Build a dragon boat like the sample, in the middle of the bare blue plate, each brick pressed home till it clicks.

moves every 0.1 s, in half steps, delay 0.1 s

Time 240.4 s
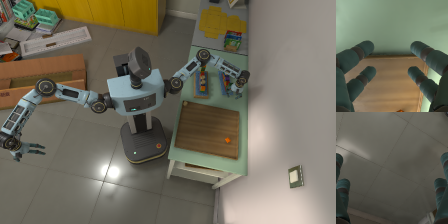C560 R321779333500600500595500532112t519434631i519566631m481566631r481434631e354713401 L639804458500600501596500471042t519529631i519471631m481471631r481529631e571738490

L483528362498542500500e543518460
L483528364498542502500
L483528364500544500500
L483526364500544500500
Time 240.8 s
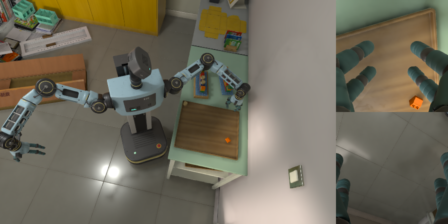C560 R321779333500600500595500532112t519434631i519566631m481566631r481434631e354713401 L637809436500600500586500449042t519529631i519471631m481471631r481529631e578740483

L483528364500544500500
L483528364498542500500
L483528364498542500500
L485526364498542500500
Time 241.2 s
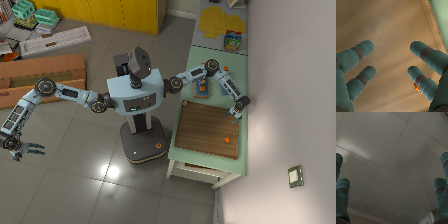C560 R321779333500600500595500532112t519434631i519566631m481566631r481434631e354713401 L634814411500600501569500427042t519529631i519471631m481471631r481529631e586744471

L484526370498542500500
L484524378498538500500
L486522395498532500500
L489516413498524500500
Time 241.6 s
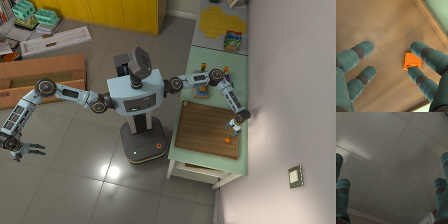C560 R321779333500600500595500532112t519434631i519566631m481566631r481434631e354713401 L632818393500600500554500416042t519529631i519471631m481471631r481529631e591750457

L492512436
L495508457498508498500
L495504477
hold
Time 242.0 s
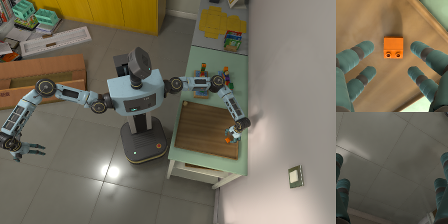C560 R321779333500600500595500532112t519434631i519566631m481566631r481434631e354713401 L630820384500600500548500412042t519529631i519471631m481471631r481529631e592753450

L498500498500500500500
hold
hold
L500498502
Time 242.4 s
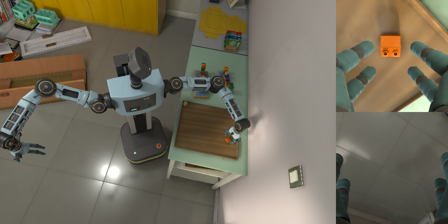C560 R321779333500600500595500532112t519434631i519566631m481566631r481434631e354713401 L630820384500600500548500412042t519529631i519471631m481471631r481529631e592753449

L496500501
L488504498
L481516495
L473530490
L475542490
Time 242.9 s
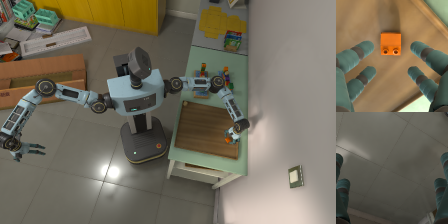C560 R321779333500600500595500532112t519434631i519566631m481566631r481434631e354713401 L628822383500600500548500412042t519529631i519471631m481471631r481529631e592753449

L481546493
L490542498t500489500i500511500m500511500r500489500
L496534501t500494499i500510498m500510498r500489498
L500522502t500497500i500504500m500503500r500496500
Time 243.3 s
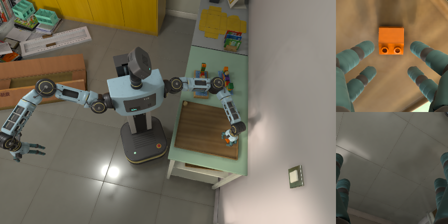C560 R321779333500600500595500532112t519434631i519566631m481566631r481434631e354713401 L626828382500600500548500412032t519524631i519475631m481475631r481525631e592755448

L500512502t500501500m500504500r500495500
Lt500501501
hold
Lt500491498i500513496m500511497r500488496
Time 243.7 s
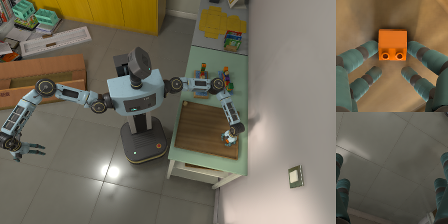C560 R321779333500600500595500532112t519434631i519566631m481566631r481434631e354713401 L626831382500600500548500412031t519524631i519477631m481480631r481519631e592755447

Lt500480493i500529488m500525489r500474488
L500492502t500497499i500504499m500503499r500496499
L500478502t500489496i500518494m500509496r500490496
L498468502500506500500t500480492i500530486m500517491r500483490
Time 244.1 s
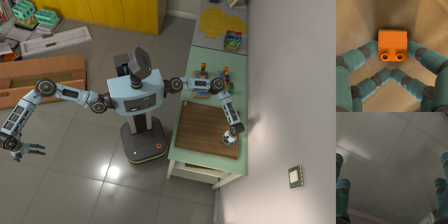C560 R321779333500600500595500532112t519434631i519566631m481566631r481434631e354713401 L626830382500600500548500412027t519522631i519479631m481491627r481507627e592755448

L494462501500514500500
L490464498500526500500t500481493i500529487m500516492r500485491
L488470498500536500500t500483494i500527488m500514493r500487493
L486476498500544500500t500484495i500526489m500512494r500488494
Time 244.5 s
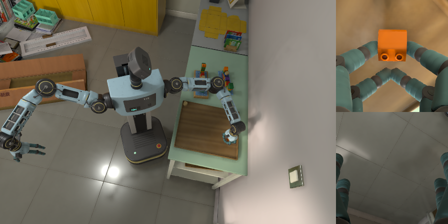C560 R321779333500600500595500532112t519434631i519566631m481566631r481434631e354713401 L625825381500600500540500408025t519521630i519479631m481494627r481504626e592753449

L486480498500548500500t500485495i500525490m500511494r500489494
L486482498500548500500i500524491m500511495r500489495
L486484498500548500500t500486496i500523491m500510496r500490495
L486484498500548502500i500522491m500509496
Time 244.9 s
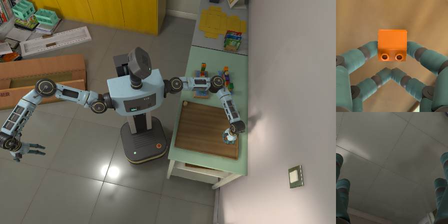C560 R321779333500600500595500532112t519434631i519566631m481566631r481434631e354713401 L623821381501600500515500401025t519521630i519479631m481494627r481505627e592753450

L484484498500550502500t500487496r500491495
L484484498500550502500i500521492m500508496r500492496
L484484498500550500500t500488497i500519493m500507497r500493497
L484486498500548500500t500489497m500506497r500494497
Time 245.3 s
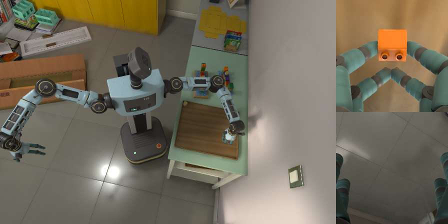C560 R321779333500600500595500532112t519434631i519566631m481566631r481434631e354713401 L620819380500600500487500401026t519521630i519479631m481493627r481505627e592752450

L484486498500548500500i500518493m500505497
L482486497500548500500t500490497i500517494m500504498r500495498
L482486497500548500500i500516494r500496498
L482486497500548500500m500504498
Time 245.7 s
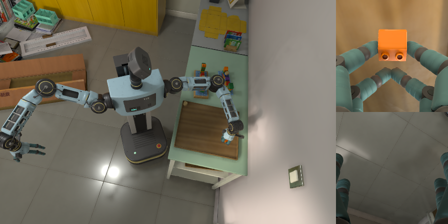C560 R321779333500600500595500532112t519434631i519566631m481566631r481434631e354713401 L617817379500600500460500408026t519522631i519479631m481493627r481505627e592752451

L482486497500548500500
L484486498500548500500
L484486498500550500500
L484488498500550502500
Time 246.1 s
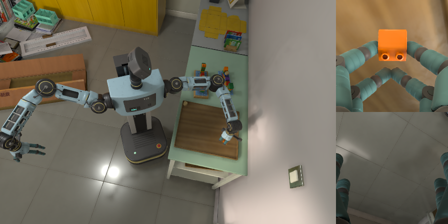C560 R321779333500600500595500532112t519434631i519566631m481566631r481434631e354713401 L615815379500600500437500422026t519522631i519479631m481493627r481505627e592752451

L482488497500548502500
L482486497500548500500
L482486497498548500500
L484486498498548500500
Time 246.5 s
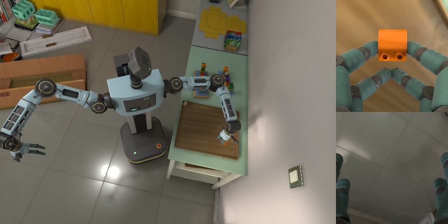C560 R321779333500600500595500532112t519434631i519566631m481566631r481434631e354713401 L612813378500600500418500443026t519522631i519479631m481493627r481505627e592751451

L484488498500548500500
L482488497500548500500
L483486495500548500500
L481484495500542500500
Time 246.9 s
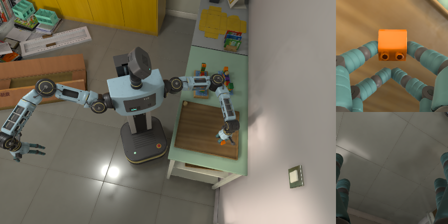C560 R321779333500600500595500532112t519434631i519566631m481566631r481434631e354713401 L609811377500600500406500467026t519522631i519479631m481493627r481505627e592751452

L480484497500532502500
L482486497500520502500
hold
L494496501500504500500
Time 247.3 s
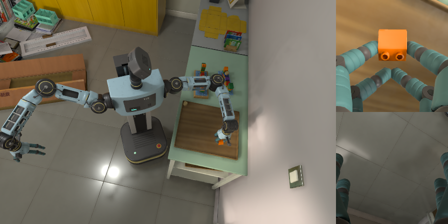C560 R321779333500600500595500532112t519434631i519566631m481566631r481434631e354713401 L606808376500600500401500484026t519522631i519479631m481493627r481505627e592751451

hold
L500500502
hold
hold
hold
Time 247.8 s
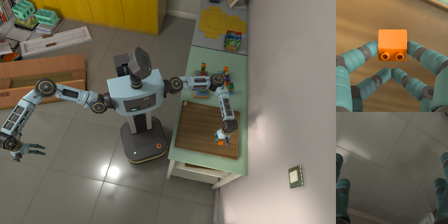C560 R321779333500600500595500532112t519434631i519566631m481566631r481434631e354713401 L606808376500600500401500485026t519522631i519479631m481493627r481505627e592751451

hold
L499500504
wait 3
B499500501
B495503508
B488508520
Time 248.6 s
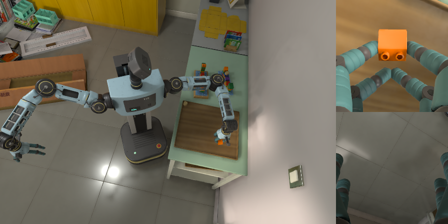C560 R322779333500600500595500532112t519434631i519566631m481566631r481434631e354713401 L606808377500600500401500485026t519522631i519479631m481493627r481505627e592751453

B479514536
B470519550
L504500509 B462523561
B457525569
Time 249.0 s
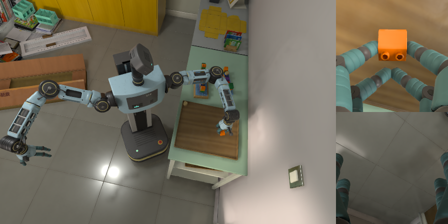C560 R337779329500600500590500543112t519434631i519566631m481566631r481434631e363713401 L615808404500600500403500474026t519522631i519479631m481493627r481505627e592751484

B454526575
B453527577
B454527575
B457525570
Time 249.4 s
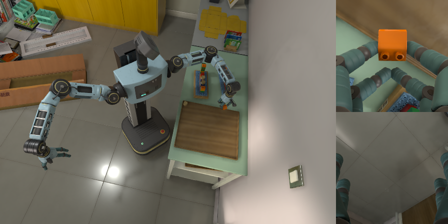C560 R370779327500600500577500563112t519434631i519566631m481566631r481434631e377713402 L622808466500600500413500452026t519522631i519479631m481493627r481505627e582751532

B462522562
B468519551
B477514538
B486509524
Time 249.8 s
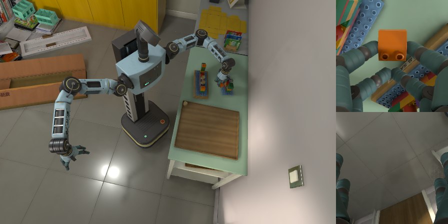C560 R390778330500600500568500574112t519434631i519566631m481566631r481434631e386713404 L619808504500600499420500440026t519522631i519479631m481493627r481505627e569751565

hold
hold
hold
hold
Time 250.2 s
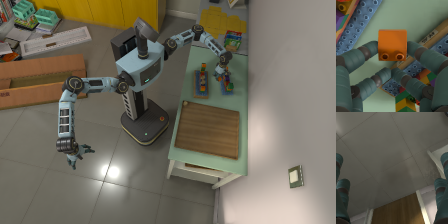C560 R394779329500600500566500575112t519434631i519566631m481566631r481434631e387713405 L618808510500600500422500437026t519522631i519479631m481493627r481505627e568751568

hold
hold
hold
hold
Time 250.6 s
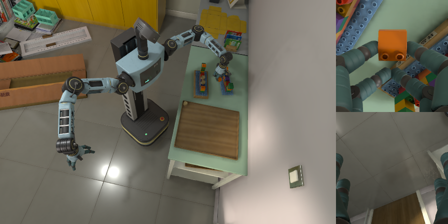C560 R393779330500600500566500575112t519434631i519566631m481566631r481434631e387713405 L618808510500600500422500437026t519522631i519479631m481493627r481505627e568751568

hold
E496500
E478500
E447500
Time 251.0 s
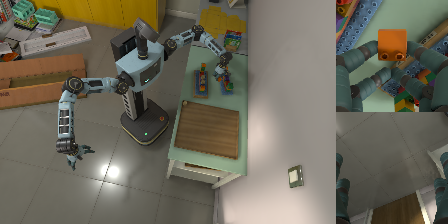C560 R394779329500600500566500575112t519434631i519566631m481566631r481434631e387713405 L618808510500600500422500437026t519522631i519479631m481493627r481505627e568751568

E412500
E383500
E368500
E369500
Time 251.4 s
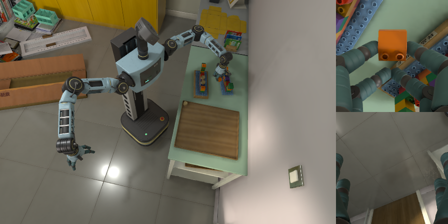C560 R394779329500600500566500575112t519434631i519566631m481566631r481434631e387713405 L618808510500600500422500437026t519522631i519479631m481493627r481505627e568751568

E388500
E420500
hold
hold
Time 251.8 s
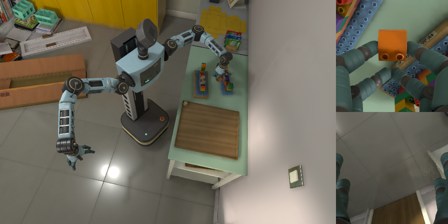C560 R394779329500600500566500575112t519434631i519566631m481566631r481434631e387713405 L618808510500600500422500437026t519522631i519479631m481493627r481505627e568751568

hold
Lm500503498r500497498
Lm500502498r500498498
Lt500491498i500517494m500503498r500497498
Lm500502498r500498498
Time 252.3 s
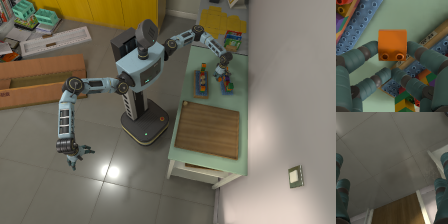C560 R394779329500600500566500575112t519434631i519566631m481566631r481434631e387713405 L618808510500600500422500437026t519522631i519479631m481492627r481506627e568751568

L500494500t500489497i500520493m500506498r500494498
L506482499500502500500
L515472495500512500500m500507498r500493498
L530466488500524500500i500519493
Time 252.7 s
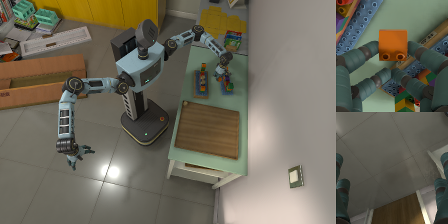C560 R394779329500600500566500575112t519434631i519566631m481566631r481434631e387713405 L618807510500600500422500438026t519522631i519480631m481493627r481505627e568751567

L544466482500536500500i500518493m500505498r500495497
L553470478500544500500t500490497i500517494m500504498r500496498
L557476476500546500500i500515494r500497498
L561480475500548498500t500491498i500515495m500503499r500497499
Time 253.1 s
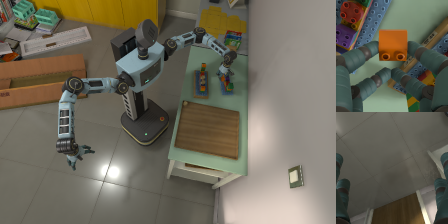C560 R394779329500600500566500575112t519434631i519566631m481566631r481434631e387713405 L625802507499600500411499454026t519522631i519480631m481493627r481505627e573753560

L561482475500548498500
L561484475500548498500r500497499
L559490475500544498500i500514495m500503499
L557494478500540498500t500492498m500502499r500498499
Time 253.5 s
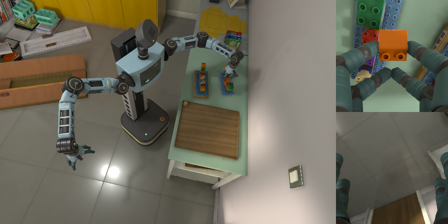C560 R394779329500600500566500575112t519434631i519566631m481566631r481434631e387713405 L637799502499600500402499483026t519522631i519480631m481492628r481506628e578754550

L545504482500532498500i500513495m500501499r500499499
L528512489i500512496
L513516496500510498500m500501500
L504514501i500513495m500502499
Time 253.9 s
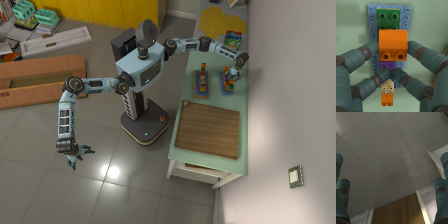C560 R394779329500600500566500575112t519434631i519566631m481566631r481434631e387713405 L642800499499600500400499496026t519522631i519480631m481492628r481506627e581755543

L500510502t500491497i500514495m500503499r500497499
hold
hold
Li500515495m500504499
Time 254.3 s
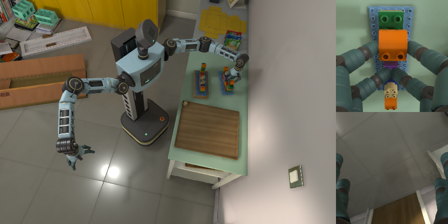C560 R393779329500600500566500575112t519434631i519566631m481566631r481434631e387713405 L643802499500600500400500497026t519522631i519480631m481492628r481506628e581755543

Lt500490497i500516494m500505498r500496498
Lr500495498
L500500502
L502502502m500504498r500496498
L504504499
L502508500
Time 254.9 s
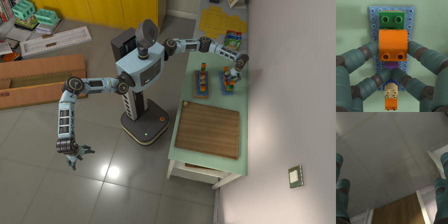C560 R393779329500600500566500575112t519434631i519566631m481566631r481434631e387713405 L643802499500600499400500497026t519522631i519480631m481493628r481506627e581755543

L500508500
L500510502
L498508502
L498510502
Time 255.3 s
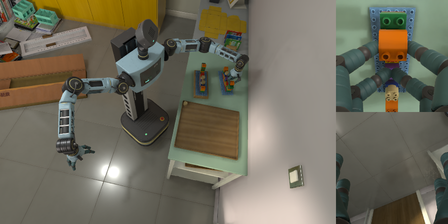C560 R393779329500600500566500575112t519434631i519566631m481566631r481434631e387713405 L644804499500600500400500497026t519522631i519480631m481493628r481506627e581756542

L498510500
hold
hold
L500504502
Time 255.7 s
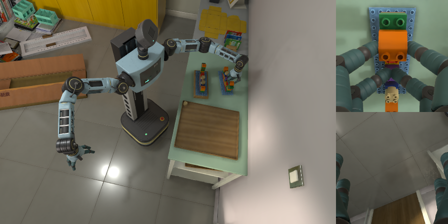C560 R393779329500600500566500575112t519434631i519566631m481566631r481434631e387713405 L643804499500600499400500497026t519522631i519480630m481493628r481506627e581756543

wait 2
L500508502t500487496i500521492m500509496r500491495
L501514504t500478492i500532484m500520488r500480488
L499520504t500473488i500538477m500526482r500475482
L499524504i500538477r500475482
L501522504t500473488i500539477r500475482
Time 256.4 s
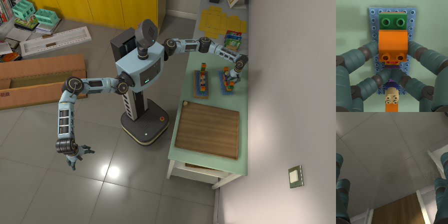C560 R393779329500600500566500575112t519434631i519566631m481566631r481434631e387713405 L643805499500600499400500497024t519521630i519480630m481494627r481504627e581756543

L501518506502500502500
hold
L501518504
hold
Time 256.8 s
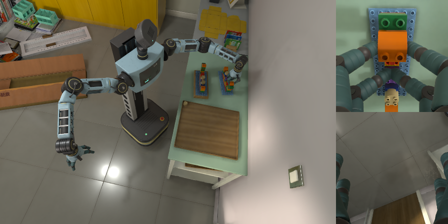C560 R393779329500600500566500575112t519434631i519566631m481566631r481434631e387713405 L643806499500600499400500497024t519521630i519480630m481494627r481504627e581756543

hold
L501510504t500486495i500521491m500514492r500486492
L500502502t500501500i500501500m500499500r500500499
L500498502t500502500i500498500m500498500r500502500
L500496502t500504500i500496500m500496500r500504500
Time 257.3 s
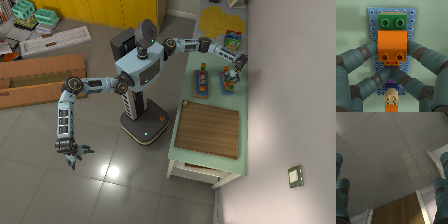C560 R393779329500600500566500575112t519434631i519566631m481566631r481434631e387713405 L643806499500600499400500497028t519523630i519478630m481492628r481506627e581756543

Lt500509500i500491500m500485502r500516502
L498494502t500503500i500497500m500489502r500512502
L496484501t500503501i500497501m500486503r500515503
L496468501t500499501m500491502r500511502
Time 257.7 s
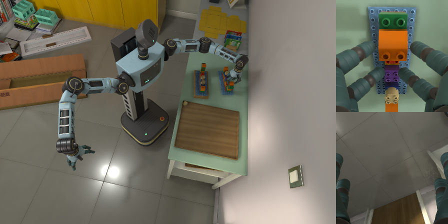C560 R393779329500600500566500575112t519434631i519566631m481566631r481434631e387713405 L643805499499600500400499497039t519528630i519473630m481480630r481519629e581756542

L493448497500494500500m500492502
L486436492502486500500m500495501r500505501
L473442483502472500500
L461454473504462499500
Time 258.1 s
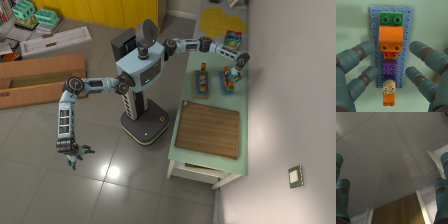C560 R394779329500600500566500575112t519434631i519566631m481566631r481434631e387713405 L642796498500600500400500491039t519528631i519472631m481473631r481527631e581754542

L452474468504454501500r500501500
L449488464504452501500
L447500463505450503500
L447506463503450504500
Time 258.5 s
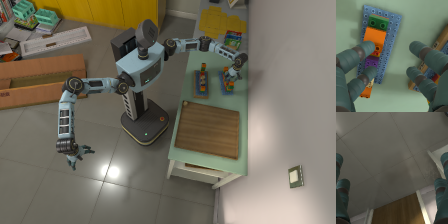C560 R393779329500600500566500575112t519434631i519566631m481566631r481434631e387713405 L634793492499600503406500465039t519528631i519472631m481472631r481528631e581753543

L447510463503450504500
L447514465502450502500
L449516464503450504500
L449518464503450504500
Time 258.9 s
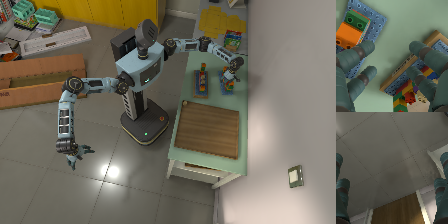C560 R393779329500600500566500575112t519434631i519566631m481566631r481434631e387713405 L625795486497600504420500440039t519528631i519472631m481472631r481528631e581755543

L447518465503450504500
L447518467503450504500
L445518467503450504500
L446518469503450504500
